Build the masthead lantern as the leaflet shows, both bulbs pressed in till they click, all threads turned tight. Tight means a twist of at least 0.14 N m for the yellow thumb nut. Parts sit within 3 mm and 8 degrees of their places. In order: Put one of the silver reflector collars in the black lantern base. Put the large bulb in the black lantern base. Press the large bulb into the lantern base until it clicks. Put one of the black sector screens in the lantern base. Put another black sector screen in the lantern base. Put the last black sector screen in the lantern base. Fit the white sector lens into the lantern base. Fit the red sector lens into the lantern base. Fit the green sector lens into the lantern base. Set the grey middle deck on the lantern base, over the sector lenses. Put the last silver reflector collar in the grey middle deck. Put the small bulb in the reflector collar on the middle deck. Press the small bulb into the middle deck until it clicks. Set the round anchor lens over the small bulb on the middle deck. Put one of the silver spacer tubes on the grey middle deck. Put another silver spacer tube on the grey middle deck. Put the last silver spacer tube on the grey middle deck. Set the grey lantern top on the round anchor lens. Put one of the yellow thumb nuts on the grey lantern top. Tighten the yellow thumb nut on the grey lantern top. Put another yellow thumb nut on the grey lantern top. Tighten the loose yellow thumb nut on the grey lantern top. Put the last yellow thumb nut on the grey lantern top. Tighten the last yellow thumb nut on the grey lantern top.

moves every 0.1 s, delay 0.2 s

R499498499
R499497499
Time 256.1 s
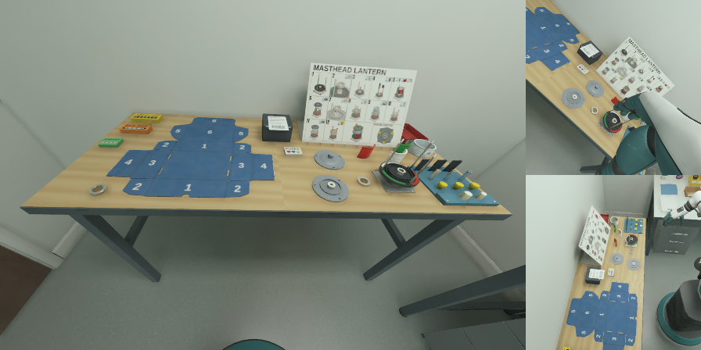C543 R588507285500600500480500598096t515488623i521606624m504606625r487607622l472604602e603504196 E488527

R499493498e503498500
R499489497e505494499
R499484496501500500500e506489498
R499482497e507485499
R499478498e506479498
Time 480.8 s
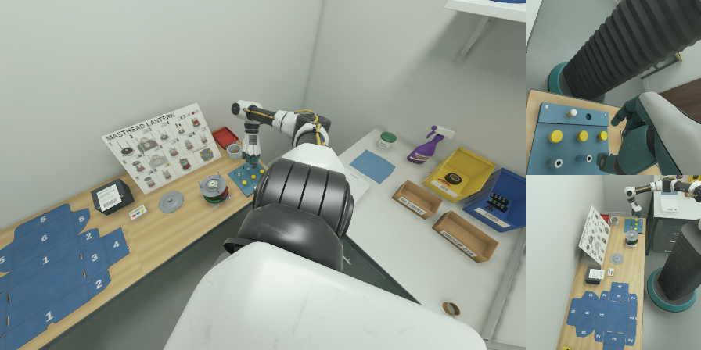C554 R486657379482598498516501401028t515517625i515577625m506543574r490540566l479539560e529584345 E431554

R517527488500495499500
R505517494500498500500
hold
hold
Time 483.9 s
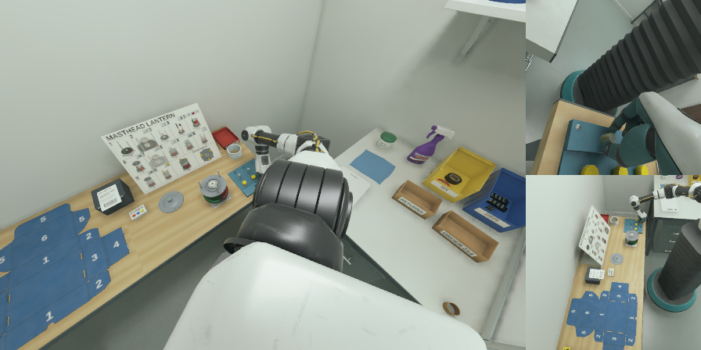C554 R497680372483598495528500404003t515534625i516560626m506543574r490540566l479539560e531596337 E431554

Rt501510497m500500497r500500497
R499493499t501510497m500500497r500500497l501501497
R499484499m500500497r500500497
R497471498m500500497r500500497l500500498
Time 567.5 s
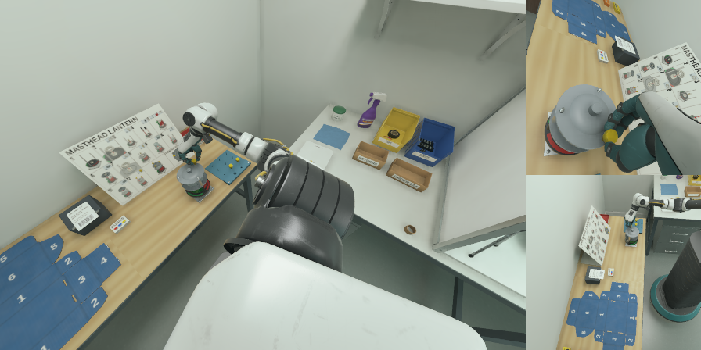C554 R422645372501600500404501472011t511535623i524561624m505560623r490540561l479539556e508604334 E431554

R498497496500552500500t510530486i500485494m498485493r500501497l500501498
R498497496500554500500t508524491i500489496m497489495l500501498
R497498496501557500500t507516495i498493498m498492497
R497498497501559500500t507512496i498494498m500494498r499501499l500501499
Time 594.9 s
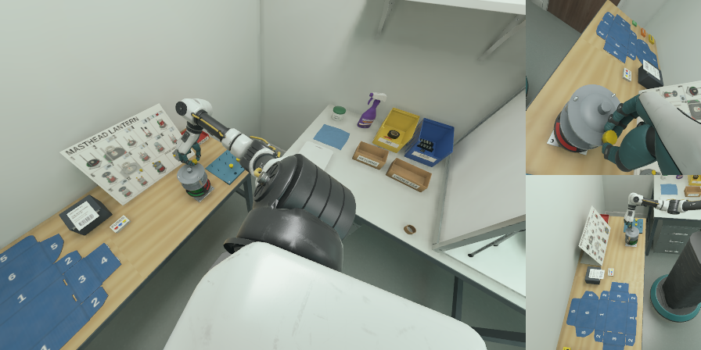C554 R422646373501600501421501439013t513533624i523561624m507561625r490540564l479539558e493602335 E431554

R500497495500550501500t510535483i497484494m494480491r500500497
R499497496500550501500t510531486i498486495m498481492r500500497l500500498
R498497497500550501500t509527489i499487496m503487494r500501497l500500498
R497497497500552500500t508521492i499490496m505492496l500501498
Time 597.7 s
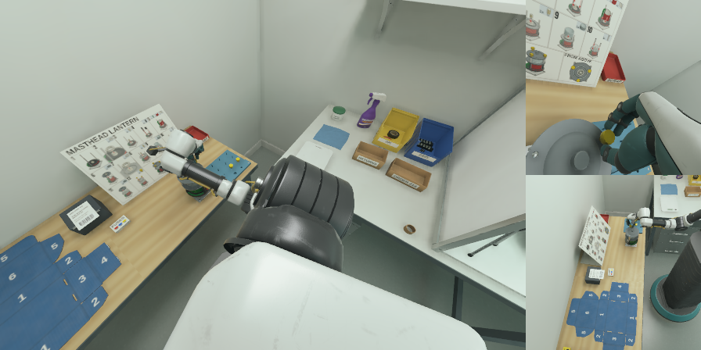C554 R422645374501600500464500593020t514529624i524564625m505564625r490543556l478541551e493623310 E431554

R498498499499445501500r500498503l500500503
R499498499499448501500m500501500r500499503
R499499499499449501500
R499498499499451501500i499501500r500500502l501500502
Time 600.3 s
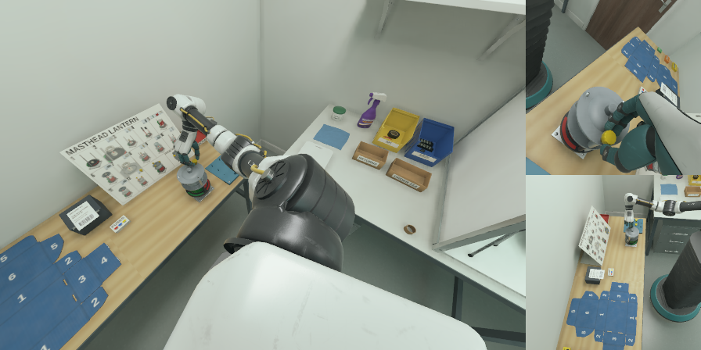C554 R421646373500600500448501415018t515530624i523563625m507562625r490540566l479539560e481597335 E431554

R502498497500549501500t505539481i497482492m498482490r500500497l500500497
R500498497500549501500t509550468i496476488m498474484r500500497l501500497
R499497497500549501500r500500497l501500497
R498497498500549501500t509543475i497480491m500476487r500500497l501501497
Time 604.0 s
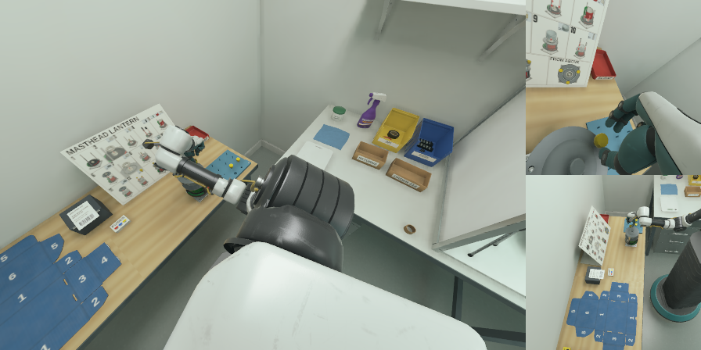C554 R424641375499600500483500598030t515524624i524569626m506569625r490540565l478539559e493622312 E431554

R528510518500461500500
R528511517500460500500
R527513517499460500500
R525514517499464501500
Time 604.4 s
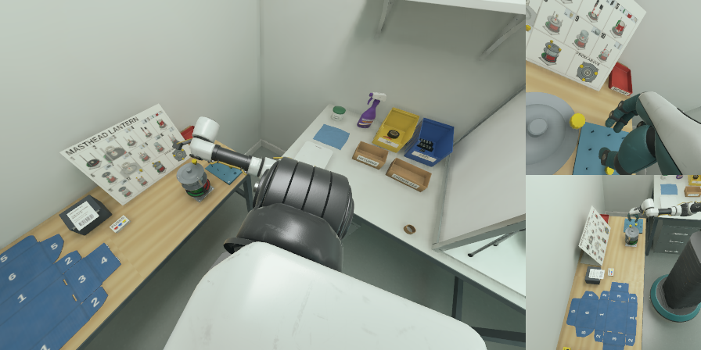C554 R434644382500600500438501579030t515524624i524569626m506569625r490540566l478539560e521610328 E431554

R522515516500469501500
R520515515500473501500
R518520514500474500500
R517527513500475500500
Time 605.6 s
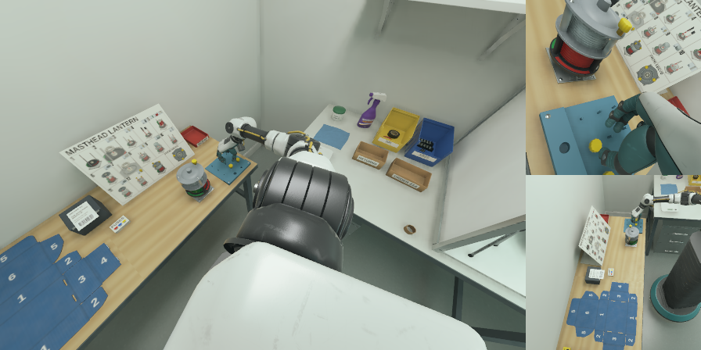C554 R452670395500600500400500497030t515524624i524569626m506569625r490540566l478539560e524597338 E431554

hold
R501509500501500500500
R503520500
R503527499501501500500
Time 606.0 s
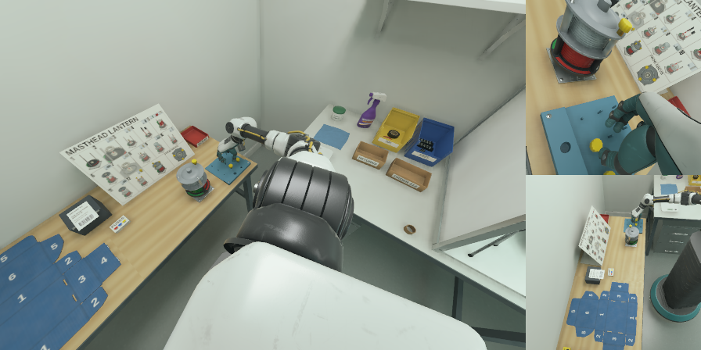C554 R453670395500600499400500497030t515524624i524569626m506569625r490540566l478539560e524597338 E431554

R501524499
R500515499
hold
hold
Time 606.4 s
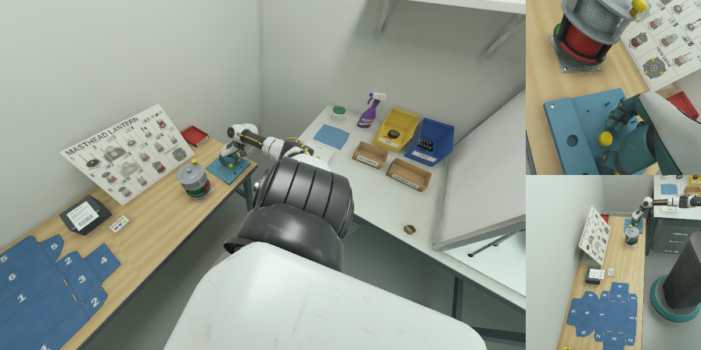C554 R454679395500600500400500498030t515524624i524569626m506569625r490540566l478539560e519602336 E431554

R500498498
hold
Rt500504500i500494500m500495500
hold
Rt500504500i500493500m500495500
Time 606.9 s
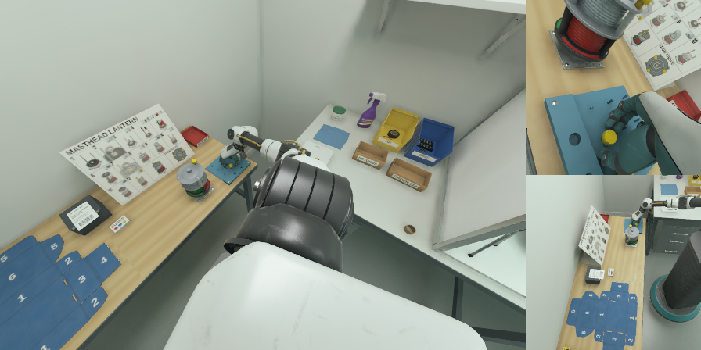C554 R454681395500600501400500498030t515524624i524569626m506569625r490540566l478539560e518603335 E431554

Rt500504500i500494500m500495500
Ri500493500m500495500
Rt500499500i499499499m500495500
Rt500501500i499496499m500499500
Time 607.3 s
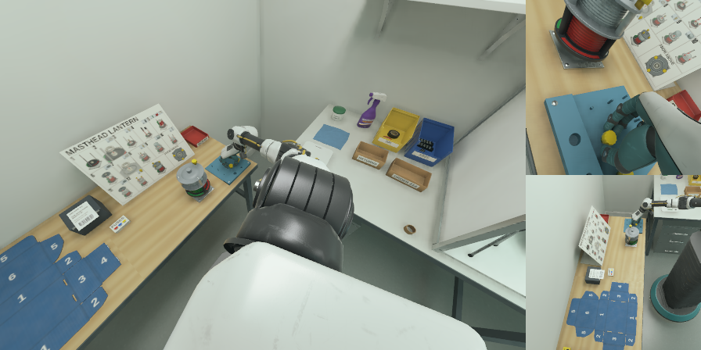C554 R454681395500600501400500498018t515529624i524562626m506563625r490540566l478539560e518603335 E431554

Rt500507498i499494498m500498498r500500499l500500499
Rt501513497i499492498m500496498r500500497l501500497
Rt501513496i498492497m500495497
R500492499t501513497m500494498r500500497l501501497
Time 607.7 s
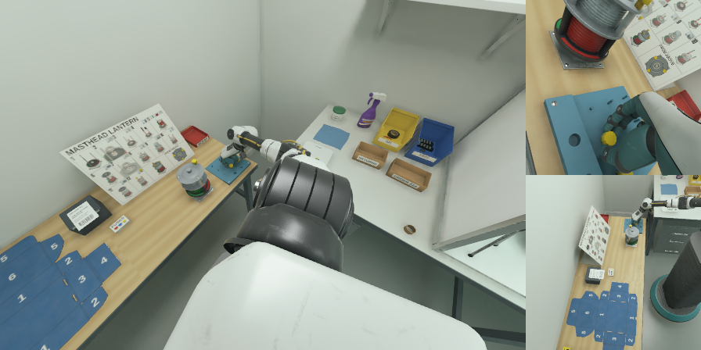C554 R454681395500600501400500498016t515529624i524560626m506560625r490540566l478539559e518603335 E431554

R500482499i498491498r500500497l501501497
R497468494500496500500t501509498i499492498m499496499r500500497
R492456485500490500500t501510497r500500497l500500498
R485449473500483500500r500500497l500500498
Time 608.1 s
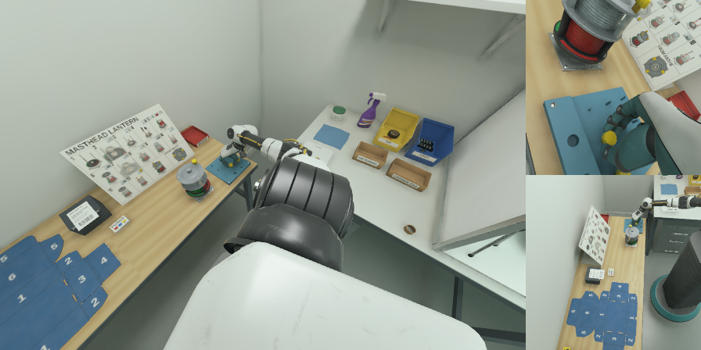C554 R454678395500600501400500498014t515530624i524560626m507560625r490540562l479540555e520602336 E431554

R479449463500477500500t501511497m500496498l500500498
R475453456499472500500t502513497m500495498r500501498l500501498
R472456452499468500500t502514496i498492497
R470459451499467500500t502515496i498491497
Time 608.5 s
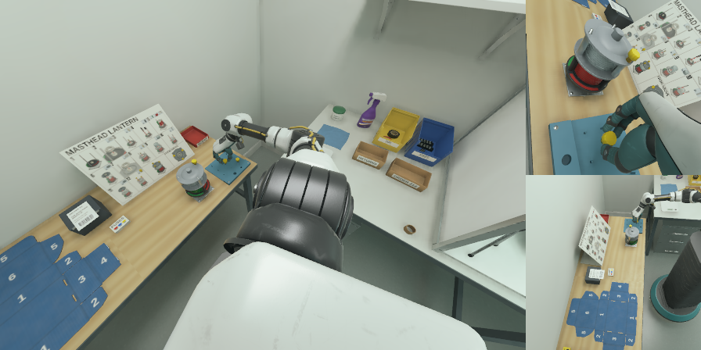C554 R448661386500600501402500478014t515530624i524559626m506560625r490540558l479540553e527593340 E431554

R469461450499466500500r499501499l500501499
R470466452499467500500
R473475456500471500500
R479489465500477500500r500502499
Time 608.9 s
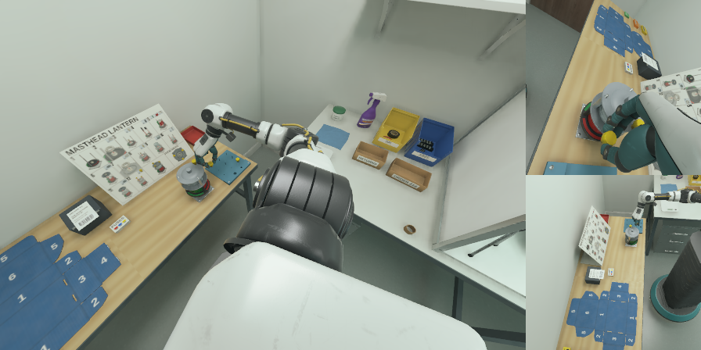C554 R437645368500600501421500438014t515530624i524559626m506560625r490541557l478541551e520595341 E431554

R487504477499485500500t501512497i498492497
R494510488499493500500t501510497i498493497m500496498
R498507496
R500501499500499500500
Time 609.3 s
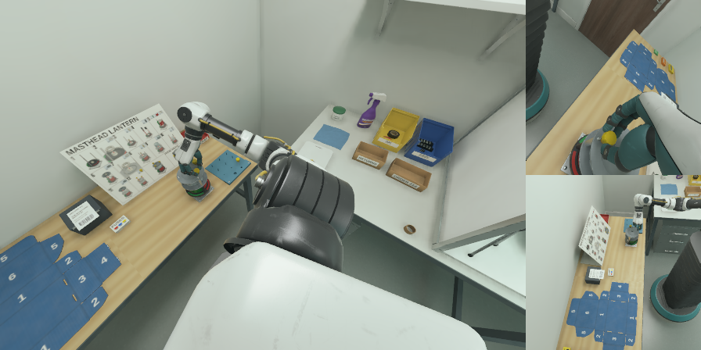C554 R429640354500600500446500416014t515530624i524559626m506560625r490543556l478542551e506604336 E431554

Ri499493498m500497499
R500498498
hold
R500499498501500500500
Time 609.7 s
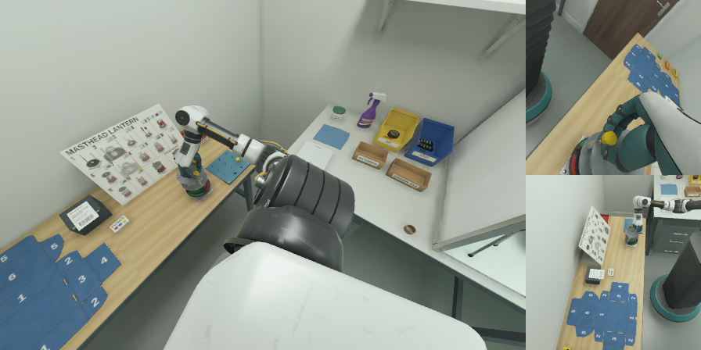C554 R428642353500600500448500415014t515530624i524559626m506560625r490543556l478542551e504605334 E431554

R500499498
R500501498
R500503498
R500505499501500500500
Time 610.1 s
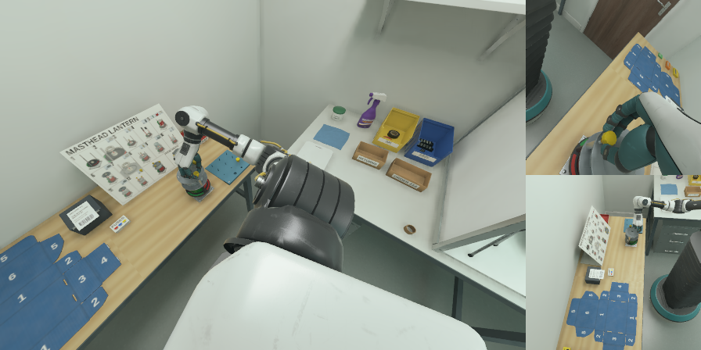C554 R428642353500600501448500415014t515530624i525559626m506560625r490543556l478542551e505605334 E431554

R500505499
R500504499
R500502499
hold
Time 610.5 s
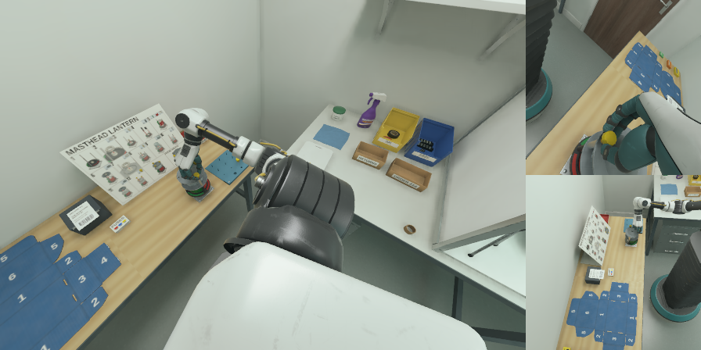C554 R428644353500600501448501415014t515530624i525559626m506560625r490543556l478542551e504606333 E431554

Rt502512497i498493498m500496498
Rt502513497i498492498m500495498
Rt503515496i498491497m500494498
R500500499500501500500t501508498i499495498m500497499
R500500499500504500500t500501500i500500499m500499500
R500500499500515501500i500499500
R501500499500533501500t500501500i500499500m500499500
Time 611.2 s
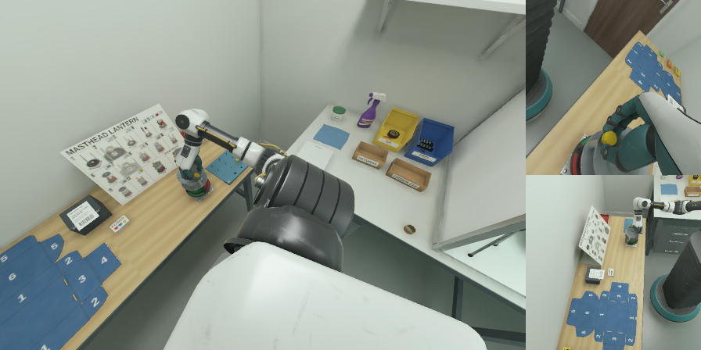C554 R428645353500600501447501415014t515530624i524559626m506559625r490543556l478542551e504607333 E431554

R501499499500546501500
R501499499500550501500
R500499499500549501500
R500499499500548501500t501502499m500498499
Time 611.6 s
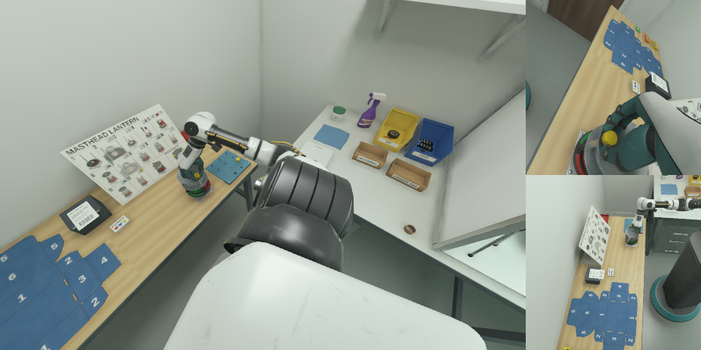C554 R428645353500600502420501440016t514529625i525560626m506560626r490543556l478542551e517604335 E431554

R499499499500549501500t501503499
R499499499500549501500i499498499m500497498
R500499499500550501500i499497499m500496498
R500498500500552501500
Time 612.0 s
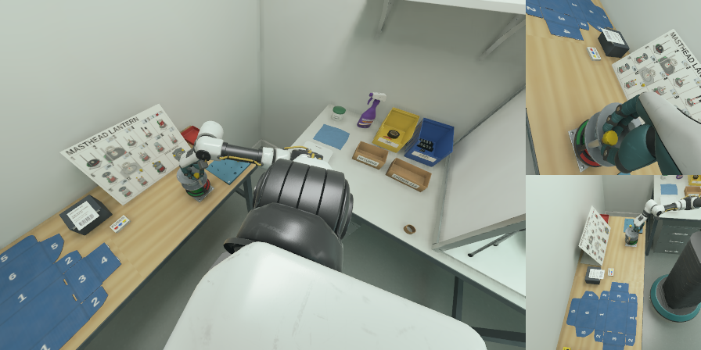C554 R428645353500600501400500503016t514530624i525560626m506561626r490543556l478542551e528606330 E431554

R500498500500554501500t501505499i498495499m500497499r500497510l501497509
R500498499500555500500t502513497i498492498m500494498r500497508l501498507
R500499499500556499500t503520494i497489496m499491496r500499503l500500503
R500499499500555499500r500500497l500500498
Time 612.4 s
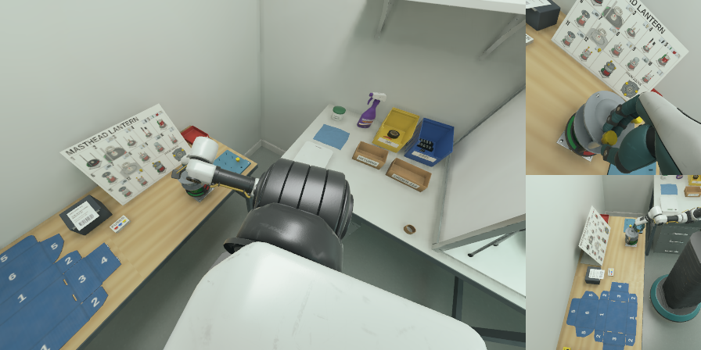C554 R428645354499600500426499567015t514530624i525559626m506560625r490542558l479540553e518624310 E431554

R500499499501555499500t502515496i498491497m500493497l501500498
R501498499500554500500t501511497i499493497m500495498r500500497l501501498
R501498499500554500500t501508498i499494498m500497499l501501498
R501498498500540500500t501506498i499495498m500497499r500501497l500500498
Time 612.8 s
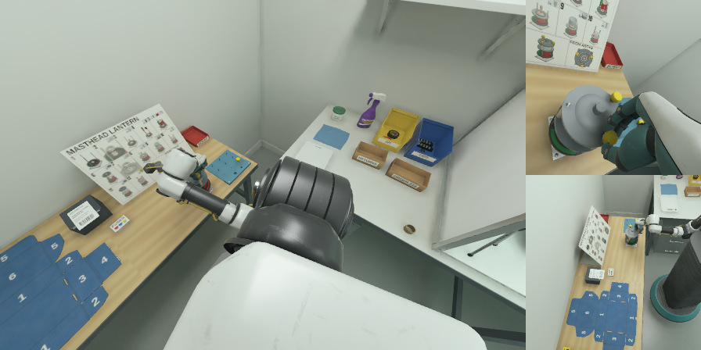C554 R429645354499600501492499600014t514531624i524559626m506560625r490541561l479540555e495630292 E431554

R500498498501520499500t501505499m500498499l500500498
Rm500497499r500501499l500501499
R501498498500500500500t502508498i499494498m500496498
Rt502512497i498492498m500494498
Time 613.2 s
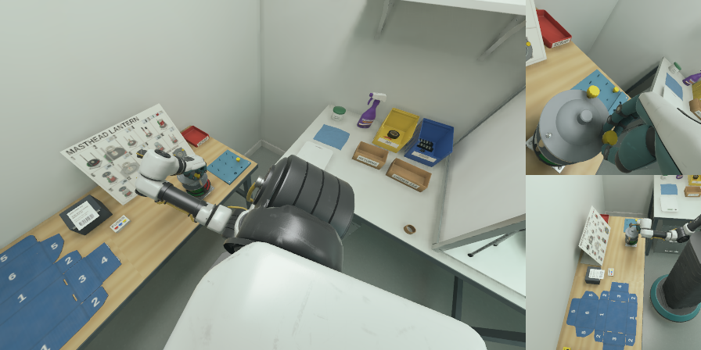C554 R429645353499600501545499589015t514531624i524560626m506561625r490541558l479540553e481627290 E431554

Rr499501499l500500499
R500498499500499500500t501507498i499495498m500496498r500501499
R500497499499496499500t500501499i500499499m500499499r500499500l501500500
R500497499499488499500t500498500i500502500m500502500r500499501l500500501
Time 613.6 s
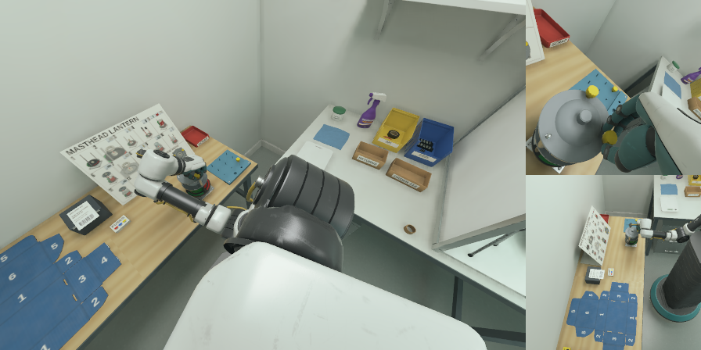C554 R429645353499600502546499589014t514531624i524560626m507560625r490542557l479541552e481627290 E431554

R501497499499471500500t500496500i500503500m500504500
R502497499500455500500i500503500
R503498500500447500500
R502498500500445500500t500501500i500504500m500502500r500500502l501499502
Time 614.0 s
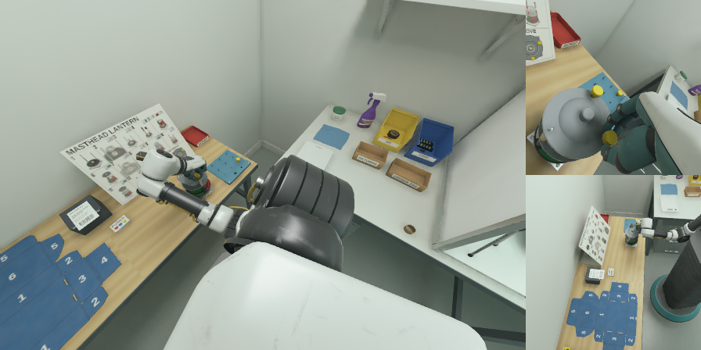C554 R429645354500600500529500596019t514529624i525562626m507563625r490541558l478541552e484628290 E431554

R500498500500445500500t501501500r500500504l501499504
R499498500500445501500i499501499r500499503l500500503
R498498499500445501500r500500502l500500503
R498498499499446500500i499500500r500500502
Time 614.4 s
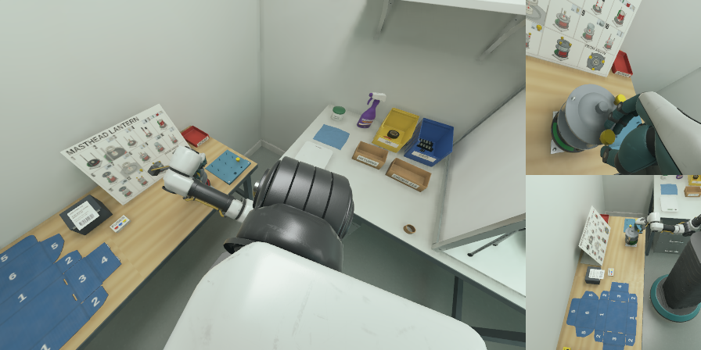C554 R429645354501600500457500590023t514528624i525566626m507566625r490541560l479540555e505629299 E431554

R498498498499447500500r500500502l500500502
R499498499499449500500r500500502
R499499499499450501500r500500502l500500501
R498498500499452501500r500500502
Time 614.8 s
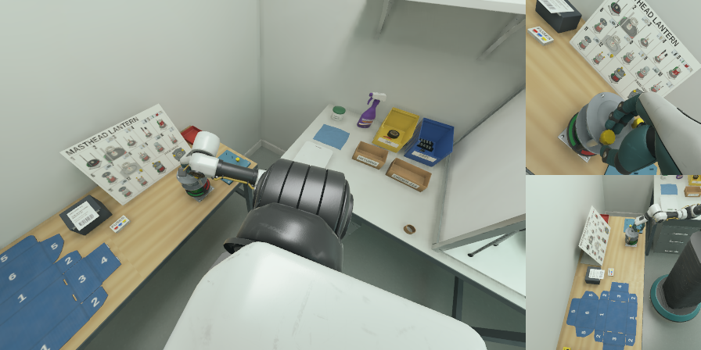C554 R428645354501600501407501537024t515528624i524566625m507566625r490541563l478540558e525615321 E431554

R498498500499453500500l501499501
R498498500499453500500r500499501
R498498498499451500500
R500498497499448500500
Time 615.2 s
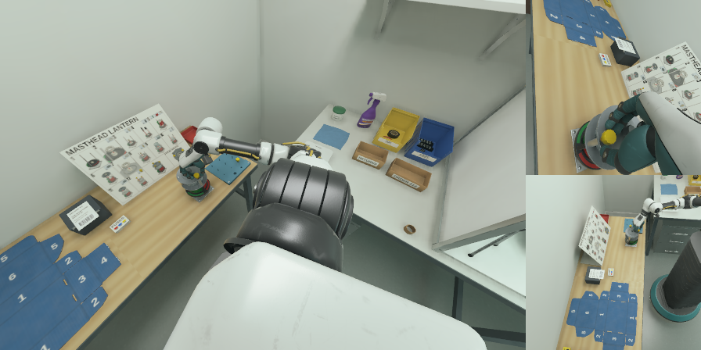C554 R428645354501600501404501472024t515528624i523566625m507566625r490541565l478540559e524603334 E431554

R500498497499457500500
R500498498500476500500
hold
hold
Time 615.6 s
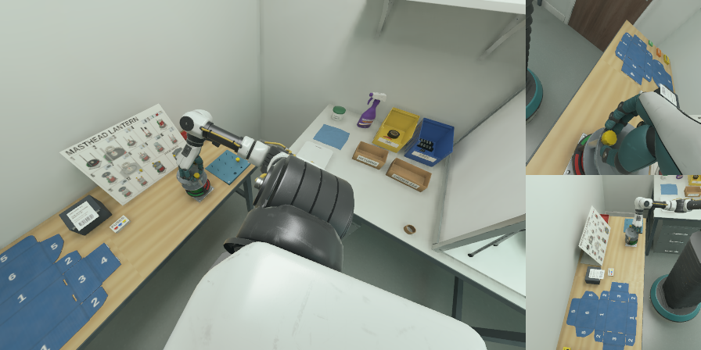C554 R428645353500600500441500419024t515528624i523566625m507566625r490540566l479539559e507606334 E431554

hold
hold
hold
R500499499
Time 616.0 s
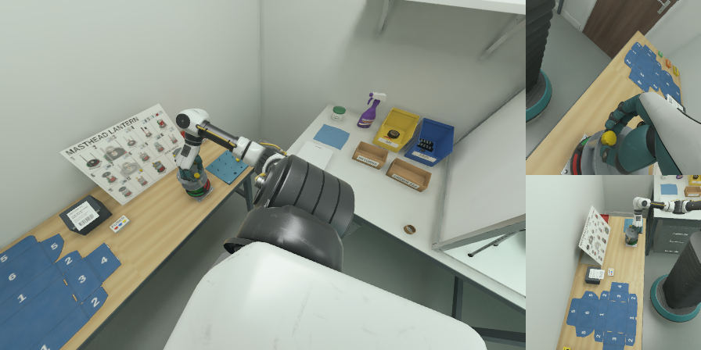C554 R428645353500600500447500415024t515528624i523566625m507566625r490540566l479539559e504606333 E431554

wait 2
R501498499500503500500t500504500i500495500m500495500
R501498499500509500500
R502499498500526500500t500504500i500495500
R502499497500542500500t501508498i499495498m499496498
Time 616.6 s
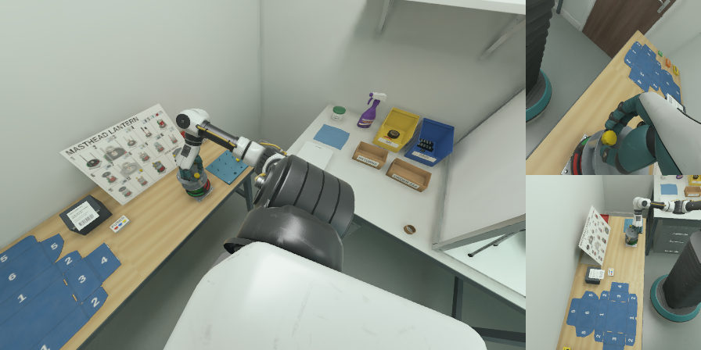C554 R428645353500600500446500416022t515529624i524565626m507565625r490540566l479539559e505606333 E431554

R502498497500549500500t504528488i498486494m499487493r500501498l500500498
R501498498500549501500t507543476i497478490m498478488r500500497
R499498498500548501500m499477488r500500497l501500497
R498498497500547501500i494480491m496476487r500500497
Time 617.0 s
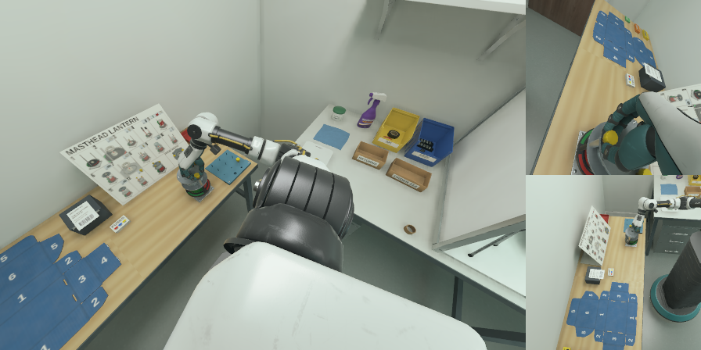C554 R429645353501600500413501451014t514533623i523561625m506562625r490540565l479539559e520603335 E431554

R498497496501548501500t508536482i492488495m495479490r500500497l501501498
R497498498501550500500t507529487i494492497m499483492r500500497l500500498
R497498501501552500500t507521492i498493498m500486495r500500497l500500498
R497498502501554500500t505513496i499496499m502491497l500500498
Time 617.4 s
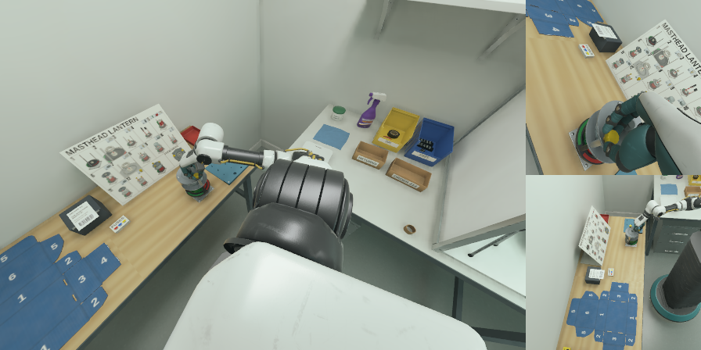C554 R428645352500600500401500513010t513535623i524557624m505563625r490540561l479540556e528608328 E431554

R498498501501554499500t503508498i499498499m501493497r500501497l500501498
R498498500500555499500t501505498i498499499m501496498l500501498
R498499500500555499500t500504499i499500500
R498498501500555499500t500507498i499498499m501495497r499502499l500501499
